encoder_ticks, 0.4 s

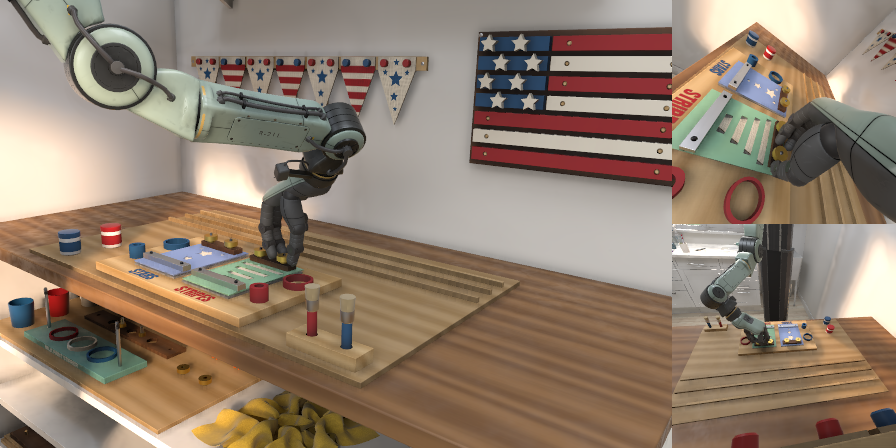R joints -1 26 55 39 -88 -102, 587 137 65, 0 4 -100, -16 99 4, 28, tips 19 32 149, 31 80 150, 9 80 150, -13 49 79. Torso joints 811. Base. Camera 192 -825 380, 45 86 -24, 89 -45 2
2036,2349,2673,2488,1045,887,28,19,32,149,31,80,150,9,80,150,-13,49,79,811,0,0,2048

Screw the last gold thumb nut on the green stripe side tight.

2008,2477,2447,2430,993,654,17,19,35,149,31,70,150,9,71,150,-13,49,79,811,0,0,2048
